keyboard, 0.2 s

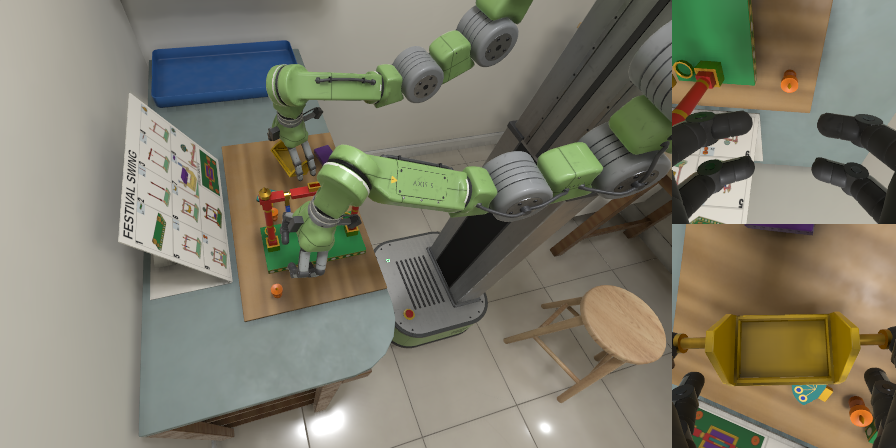R -72 688 671, -3 98 19, 59 17 -79, 126, tips 18 -81 143, 18 80 143, -18 74 147, -18 -74 146. L -36 625 325, -34 94 -5, 28 5 -96, 42, tips 18 29 131, 18 -29 131, -18 -29 131, -18 29 131. Base. Camera 813, 6 84 54, 100 -8 0

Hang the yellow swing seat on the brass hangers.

R> d7 r1 s20 k7 e14 thumb 0 1 0 index 0 -3 1 middle 0 -3 0 ring 0 3 0
